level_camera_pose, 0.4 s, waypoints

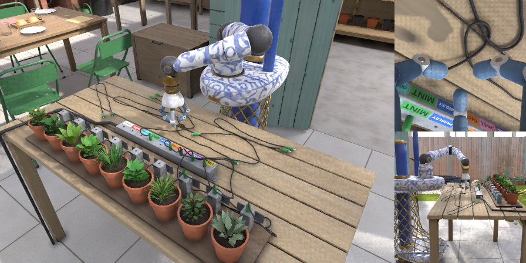R -103 688 1019, 0 100 -1, 87 0 -49, 33, tips 0 -24 133, 21 12 132, -21 12 133. Base. Camera 736, -1 58 81, 100 1 0
R474672505500600499587500451033t500500500i500500500m500500500 B500500500

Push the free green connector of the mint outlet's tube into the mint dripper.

R509671482501600499587499451033m499500500
